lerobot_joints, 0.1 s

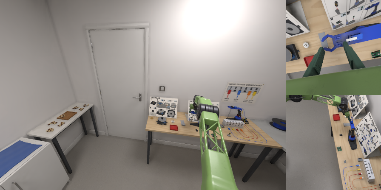R joints 11 74 35 5 54 166, 1239 -219 206, 31 0 -95, 1 -100 0, 56. Torso joints 816. Base. Camera 30 211 970, 89 16 -42, 18 -98 0
{"j1.pos": 11.3, "j2.pos": 74.1, "j3.pos": 34.7, "j4.pos": 4.6, "j5.pos": 53.6, "j6.pos": 166.1, "grip.pos": 54, "t1.pos": 815.7, "forward.pos": 0.0, "left.pos": 0.0, "turn_left.pos": 0.0}

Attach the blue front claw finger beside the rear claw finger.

{"j1.pos": 11.2, "j2.pos": 74.4, "j3.pos": 33.9, "j4.pos": 4.3, "j5.pos": 54.7, "j6.pos": 166.3, "grip.pos": 69, "t1.pos": 815.5, "forward.pos": 0.0, "left.pos": -0.2, "turn_left.pos": 0.0}
